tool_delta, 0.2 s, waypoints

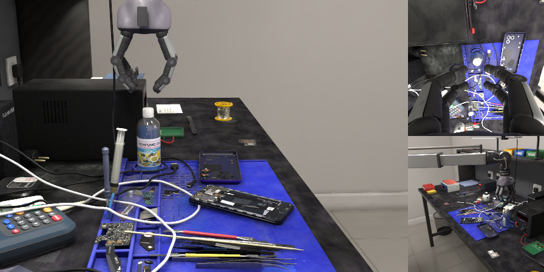R -104 133 818, -2 100 4, 100 1 3, 29, tips 18 -22 146, 18 23 146, -18 23 147, -18 -23 146. Camera 1087, 0 27 96, 100 -1 0

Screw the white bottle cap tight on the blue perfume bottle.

R497505500499499500501t501498500i500501500m500502500r500498500
